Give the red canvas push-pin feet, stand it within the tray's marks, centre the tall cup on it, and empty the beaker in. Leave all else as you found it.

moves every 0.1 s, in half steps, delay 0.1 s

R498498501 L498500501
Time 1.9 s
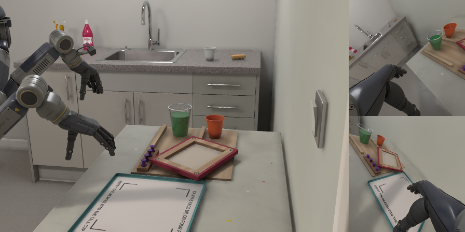C518 R438616528506599510597492523096t515488623i521606624m504606625r487607622l472604602e356620524 L421603640506600493459496409096t515512623i521394624m504394625r487393622l472396602e353600592

L498498501
Re507504496 Le507502496
R499496502e512510493 Le512504493
Re519516491 Le517506490
Re522518489 Le520508489
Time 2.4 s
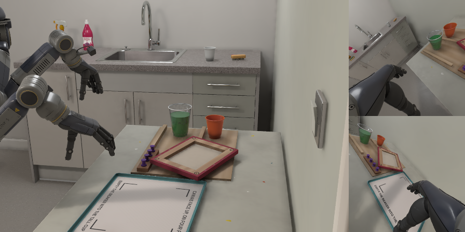C518 R438615528506599510597492523096t515488623i521606624m504606625r487607622l472604602e357621523 L421603640505600493459496409096t515512623i521394624m504394625r487393622l472396602e354600591

Re525522486 Le522510487
Re527522484 Le524510488
Re529522485 Le526510488
Re529522485 Le524510488
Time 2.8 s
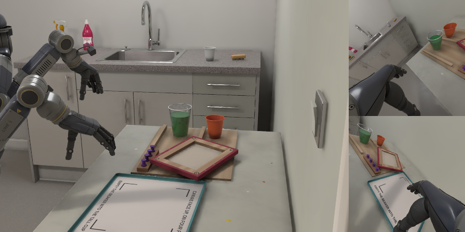C518 R439615528506599510597492523096t515488623i521606624m504606625r487607622l472604602e364627520 L421603640505600493459496409096t515512623i521394624m504394625r487393622l472396602e359603588

R498498501e529520485 Le523510490
Re526518486 Le521510491
Re524516488 Le519508493
Re519512491 Le514506493
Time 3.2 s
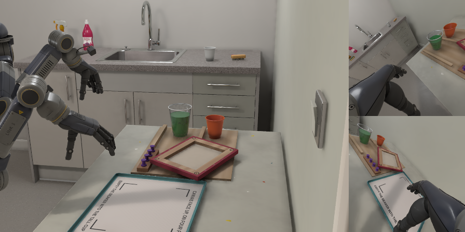C518 R438615528506599510597492523096t515488623i521606624m504606625r487607622l472604602e370631517 L421603640505600493459496409096t515512623i521394624m504394625r487393622l472396602e364606586

R498500501e514510493 L498502501e511504497
Re509506496 Le507504498
hold
hold
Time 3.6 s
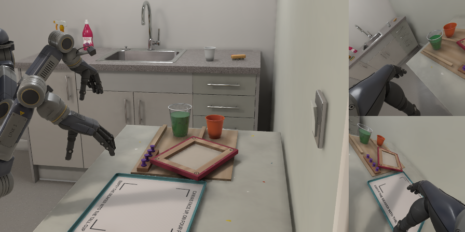C518 R438616528506599510597492523096t515488623i521606624m504606625r487607622l472604602e372632516 L421603640505600493459496409096t515512623i521394624m504394625r487393622l472396602e365606585

hold
hold
B501502499
B506508497
L499500504 B512516494
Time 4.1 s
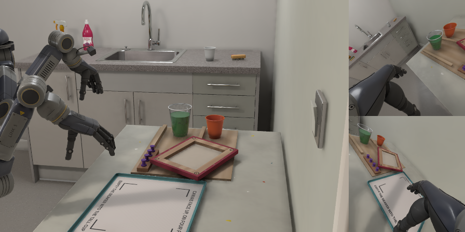C518 R438616528506599510597492523096t515488623i521606624m504606625r487607622l472604602e372632516 L421603640505600493459496409096t515512623i521394624m504394625r487393622l472396602e365606585

B518525491
B524532488
B529539485
B533544483
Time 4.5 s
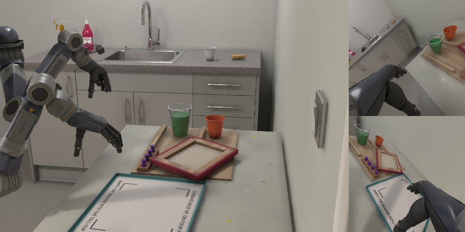C518 R446616537506599510598492520096t515488623i521606624m504606625r487607622l472604602e380632528 L432603649505600493456496410096t515512623i521394624m504394625r487393622l472396602e377606598

B536548482
B539550481
B540552480
B540552479
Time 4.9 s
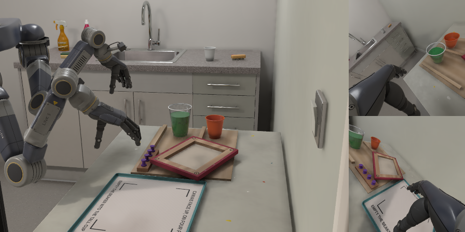C518 R459616551507599509599492514096t515488623i521606624m504606625r487607622l472604602e394632546 L452603663505600492451496413096t515512623i521394624m504394625r487393622l472396602e394606616

B538551480
B536548482
B533544483
B530539485
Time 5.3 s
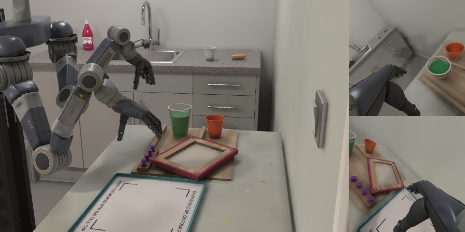C518 R474616564507599509599492508096t515488623i521606624m504606625r487607622l472604602e407632563 L473604677504600492445495416096t515512623i521394624m504394625r487393622l472396602e412606632

B525533487
B520526490
B513519493
B507510496
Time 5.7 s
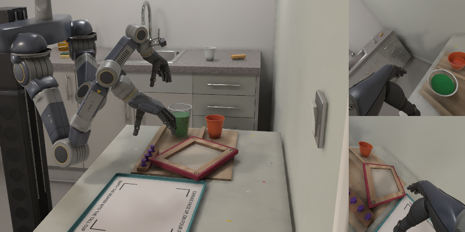C518 R484616572507599508600492505096t515488623i521606624m504606625r487607622l472604602e416632572 L487604685504600492442495418096t515512623i521394624m504394625r487393622l472396602e422606641

hold
hold
hold
hold
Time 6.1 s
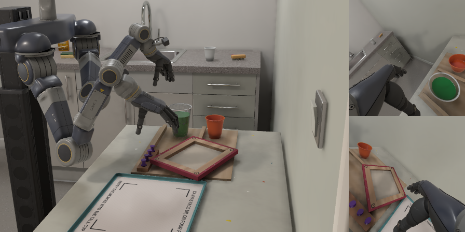C518 R484615572508599509600492504096t515488623i521606624m504606625r487607622l472604602e416632572 L488603685504600492442496419096t515512623i521394624m504394625r487393622l472396602e423606642

hold
hold
hold
hold
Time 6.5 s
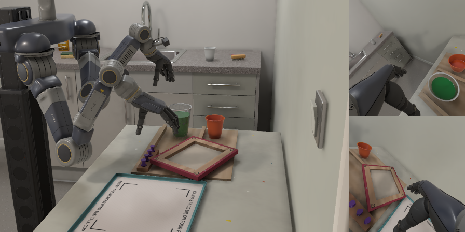C518 R484616572507599509600492504096t515488623i521606624m504606625r487607622l472604602e416632572 L488604685504600492442496419096t515512623i521394624m504394625r487393622l472396602e423606642

R497500510504502499500t500503501i500497501m500497500r500497500l500498501 L503502503496504499500t500497501i500503501m500503500r500503500l500502501e501492496
R500502525509506498500t500505501i500498501m500499500r500496500 L513504506493508496500t500495501i500502501m500501500r500505500l500503502e500484492
R499504541516510496500t500515503i500493502m500496500l500498501 L525508509489512495500t500484504i500508503m500505501e502474486
R499506556524512494500t500504501i500496501 L533514509483518493500t500496501i500504501m500503500
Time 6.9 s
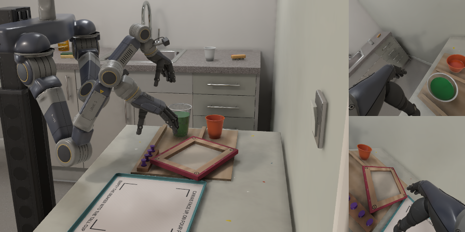C518 R484616574508599512600492502096t515490624i521604625m504605625r488604622l472603603e416633574 L490604685505599489440494421096t515510624i521396625m504395625r488396622l472397603e423605641

R500510568529516491500t500497500i500501500m500498500 L541516509480522490500t500488502i500509502m500506500
R499512574531518492500 L544518512478524488500t500506498i500498499m500501499
R498512576533518492500 L544518512476526487500
R498512576533518492500 L547518511476526487500i500495499m500498500
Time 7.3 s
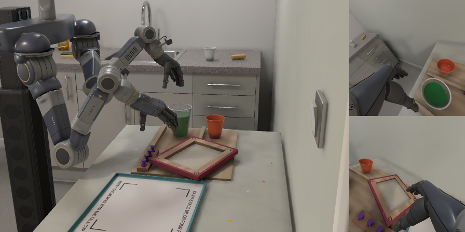C518 R485618589516594531598487488094t515493624i521600626m504602625r488603622l472602603e410639583 L499608686508596474427488433083t515500626i521404627m504400625r487398622l472399604e429600640

R499512574533518492500 L547518511476524489500
R501514575533516492500 L547518511476524489500t500501500
R500514577531516492500 L547520511476524487500e557478526
R498512578531518492500 L547520511476524487500e557480528
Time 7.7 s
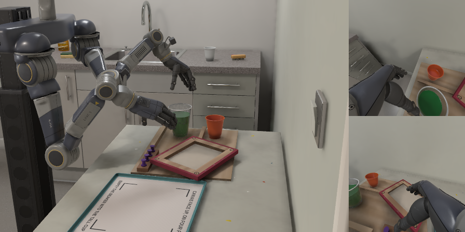C518 R485621606527582551595487472095t515492624i521601626m504602625r488603622l472602603e399644594 L510612687508589455414483451093t515507624i521398626m504398625r487398622l472399604e441596644

R498514576534518490500 L547520509476524489500e559484536
R498514576534518490500 L547522509478526490500e559488543
R498514576533518492500 L547526509478524488500
R498516576533518492500 L547528509476524487500
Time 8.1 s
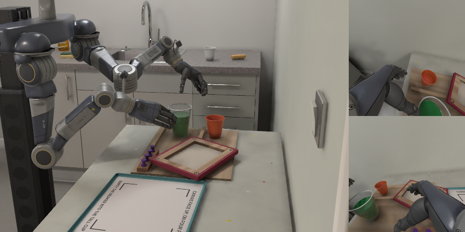C518 R486624626541563566588491454095t515492624i521601626m504602625r488603622l472602603e381646602 L522617688504578437405484475094t515507624i521399626m504398625r487398622l472399604e456591654

R501516575531518492500 L547530509476524489500
R502518571529516493500 L547530509476524489500
R506520562522510494500 L547530509478524490500
R509524550516506496500 L550532507478524488500
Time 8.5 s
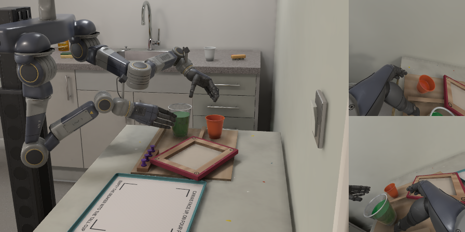C518 R487626640551547572582497443095t515492624i521601626m504602625r488603622l472602603e373646603 L531622689497566425401488493094t515507624i521399626m504398625r487398622l472399604e465592665

R512526534509504498500 L548532505478524490500
R513522522 L541532501480522490500
R507514512 L529532491486516492500
R501506504 L517534482491510495500
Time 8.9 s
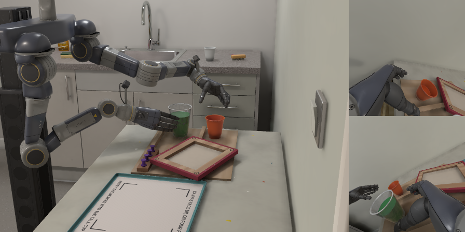C518 R490632649555540573580500440095t515492624i521601626m504602625r487603622l472602603e374646602 L542629690487553416401497514094t515507624i521399626m504398625r487398622l472399604e473594682

R498502499 L504530476494506498500
L498524477
L496516482
L496510491
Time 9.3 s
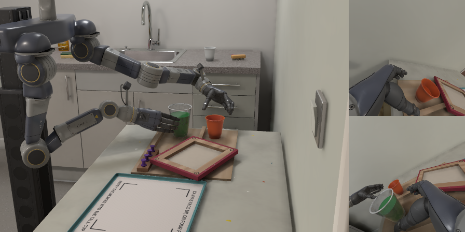C518 R490633650555541573580500440095t515492624i521601626m504602625r487603622l472602603e374646602 L544635686483549414402500519094t515507624i521399626m504398625r487398622l472399604e473597685

hold
L496498499
hold
R498498499
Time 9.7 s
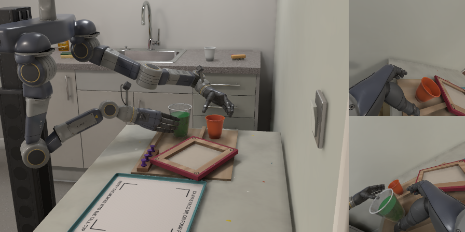C518 R490633650555541573580500440095t515492624i521601626m504602625r487603622l472602603e374646602 L544637685483549414402500519094t515507624i521399626m504398625r487398622l472399604e473598684

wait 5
R496498499 L496498499
hold
hold
hold
R504504507t500499500r500501500
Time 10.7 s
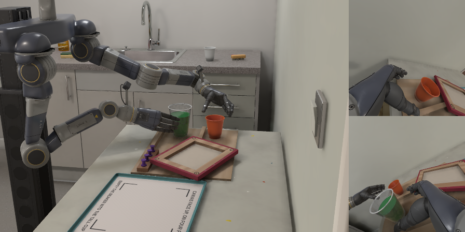C518 R490632650555541573580500440095t515492624i521601626m504602625r487603622l472602603e374646602 L544637685483549414402500519094t515507624i521399626m504398625r487398622l472399604e472598684

R510510515
R520516526 L498498499
R527522536500502500500
R530522541
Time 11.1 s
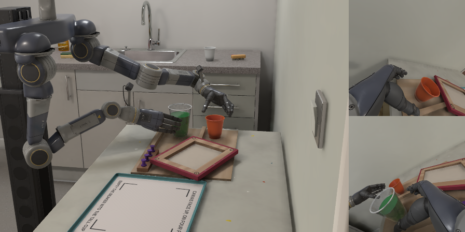C518 R493635653554541573580500440096t515491624i521601626m504602625r487603622l472602603e378646601 L544637685483549414402500519094t515507624i521399626m504398625r487398622l472399604e472598684

R530518541
R529514539
R526508536
R519504530
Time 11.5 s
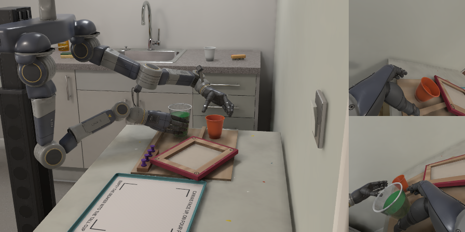C518 R500639662555541573580500440096t515491624i521601626m504602625r487604622l472602603e389646600 L544637685483549414402500519094t515507624i521399626m504398625r487398622l472399604e472598684

R515502523
R510500515
R506498508
R501498502
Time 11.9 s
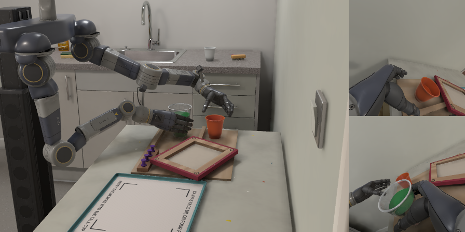C518 R504640668555541573580500440096t515491624i521601626m504602625r487604622l472602603e396646600 L544637685483549414402500519094t515507624i521399626m504398625r487398622l472399604e472598684

hold
hold
Rt500506500i500502499m500495500r500495500l500499501
hold
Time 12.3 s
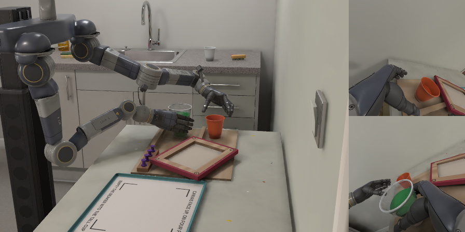C518 R504640668555541573580500440096t515491624i521602626m504602625r487604622l472602603e397645600 L544637685483549414402500519094t515507624i521399626m504398625r487398622l472399604e472598684

Rm500495500r500495500
Rt500500501m500495500r500495500l500497501
Rm500495500r500495500l500497502
Rm500495500r500495500l500498501
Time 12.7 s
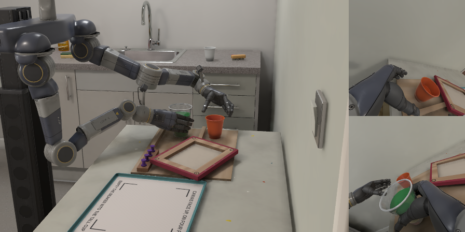C518 R504640668555541573580500440090t515493624i521602626m504595625r488596622l472599605e397645600 L544637685483549414402500519094t515507624i521399626m504398625r487398622l472399604e472598684

Rm500495500r500495500
Rm500495500r500495500
Rm500495500r500495500l500499501
Rt500504501i500502500m500499500r500501500l501495502
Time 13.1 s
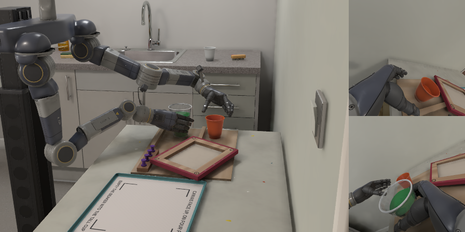C518 R504640668555541573580500440088t515492624i521600626m504590625r488590622l472598606e397645600 L544637685483549414402500519094t515507624i521399626m504398625r487398622l472399604e472598684

Rt500511502i500499500m500498500r500503500
Rt500517503i500495501m500497500
Rt500516503i500493502m500496500
Rt501513501i500494502m500494500r500499500l499501500
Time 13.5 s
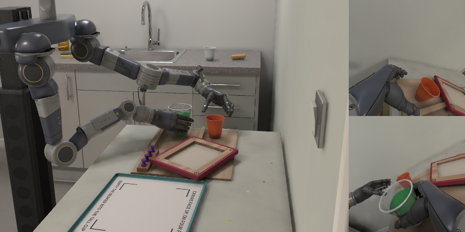C518 R504640668555541573580500440077t515502626i521598626m504590625r488592622l473591609e397645600 L544637685483549414402500519094t515507624i521399626m504398625r487398622l472399604e472598684

R498498499t501511500m500493499
R500496500i500494501
R500490500t500509500i500494501
R499480498t501510501m500493500r500499500
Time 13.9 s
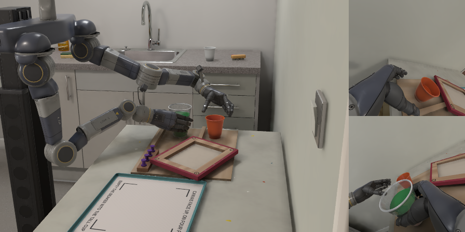C518 R504640668555541573580500440074t515504626i521596627m504589625r488591622l472592608e397645600 L544637685483549414402500519094t515507624i521399626m504398625r487398622l472399604e472598684

R497468495
R498460493
R502456486
R505458472500502500500
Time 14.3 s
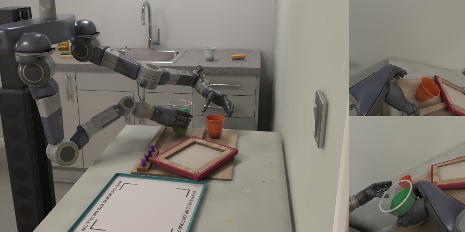C518 R504633668555541573580500440073t514504626i521595627m503589626r488590622l472592608e400645600 L544637685483549414402500519094t515507624i521399626m504398625r487398622l472399604e472598684

R510462457500504500500t503511500m501493499r500499500
R511470443500506500500
R515480429500506500500
R518490418500508500500e490500485
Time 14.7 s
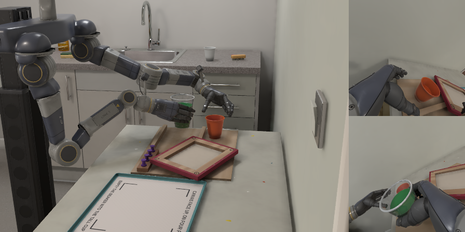C518 R507627657557541571578500437073t514504626i521595627m503588626r488589622l472592608e400645599 L544637685483549414402500519094t515507624i521399626m504398625r487398622l472399604e472598684

R521492413501508498500m501492499r500499500l500499500e490500485
R521494413499508498500e492502490
R520496412500510500500e496502491
R520498412500510500500
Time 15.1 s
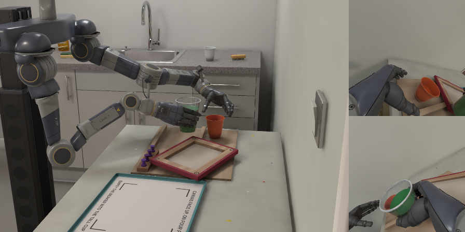C518 R512626640561541568574500433073t514504626i521594627m504588626r488589622l473590609e398645597 L544637685483549414402500519094t515507624i521399626m504398625r487398622l472399604e472598684

R521496413500510500500
R521498413500510500500
R520496412500510500500
R520496412500508500500
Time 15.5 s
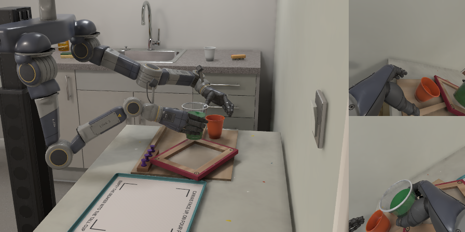C518 R518626621566541563569500428073t515504626i521594627m504588626r488589622l472591608e398645595 L544637685483549414402500519094t515507624i521399626m504398625r487398622l472399604e472598684

R521496413500508500500
R521496413500510500500
R520496412498510499500
R520496412499510498500
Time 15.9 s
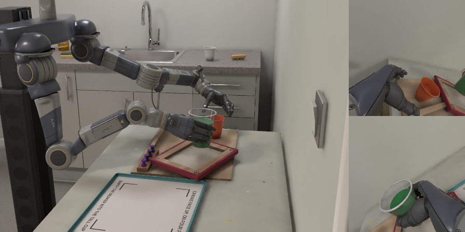C518 R524625599570541558564500423073t515504626i521594627m504588626r488589622l472591608e402643590 L544637685483549414402500519094t515507624i521399626m504398625r487398622l472399604e472598684

R521496415501510498500e519488468
R521496415500510500500
R520498412500508500500
R520496412500508500500
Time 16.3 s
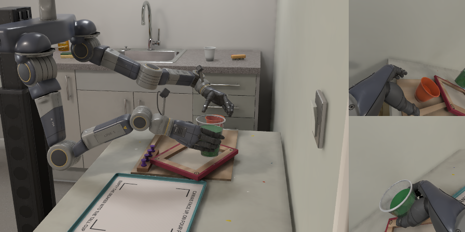C518 R528625581574541553558500419073t515504626i521594627m504588626r488589622l472591608e405641585 L544637685483549414402500519094t515507624i521399626m504398625r487398622l472399604e472598684

R521498415500510500500
R520500416500510500500
R517508420500508500500
R515514428498508499500
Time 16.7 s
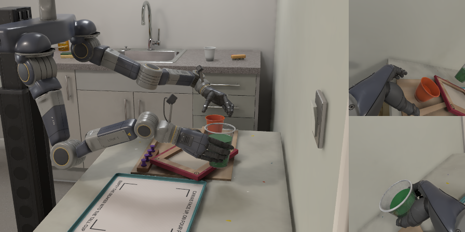C518 R534626560578541548553500415073t515504626i521594627m504588626r488589622l472591608e411637577 L544637685483549414402500519094t515507624i521399626m504398625r487398622l472399604e472598684

R514524440498508499500
R511532451
R506534464500504500500
R502534476
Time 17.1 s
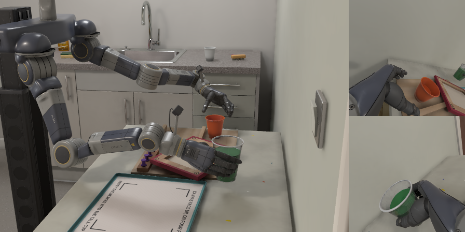C518 R538633547580541545549499413073t515504626i521594627m504588626r488589622l472591608e413634573 L544637685483549414402500519094t515507624i521399626m504398625r487398622l472399604e472598684

R502530486
R500524492
R499516496
R498512499
